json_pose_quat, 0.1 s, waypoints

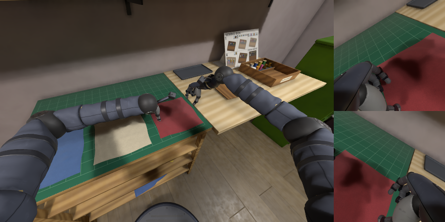R 650 -134 874, -11 20 -97, 87 49 0, 31, tips 15 15 124, 15 78 125, 6 44 74, -10 40 66, -21 39 60. L 569 52 834, 7 -21 -98, -94 -34 1, 30, tips 15 -16 124, 15 -78 125, 7 -44 75, -10 -40 66, -21 -39 59. Base. Head 0 45. Camera 131 0 1305, 71 0 -71, 0 -100 0
{"right": {"position": [0.650, -0.134, 0.874], "rotation": [0.096, -0.500, -0.859, -0.058], "gripper": 0.031, "thumb": [0.015, 0.015, 0.124], "index": [0.015, 0.078, 0.125], "middle": [0.006, 0.044, 0.074], "ring": [-0.010, 0.040, 0.066], "little": [-0.021, 0.039, 0.060]}, "left": {"position": [0.569, 0.052, 0.834], "rotation": [0.066, 0.812, -0.572, 0.089], "gripper": 0.030, "thumb": [0.015, -0.016, 0.124], "index": [0.015, -0.078, 0.125], "middle": [0.007, -0.044, 0.075], "ring": [-0.010, -0.040, 0.066], "little": [-0.021, -0.039, 0.059]}, "base": [0.000, 0.000, 0.000], "head": [0.002, 0.787]}

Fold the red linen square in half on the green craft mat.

{"right": {"position": [0.650, -0.134, 0.837], "rotation": [0.100, -0.499, -0.859, -0.059], "ring": [-0.010, 0.040, 0.064]}, "left": {"position": [0.570, 0.051, 0.824], "rotation": [0.064, 0.812, -0.572, 0.093], "gripper": 0.029, "ring": [-0.010, -0.041, 0.065]}, "head": [0.003, 0.787]}
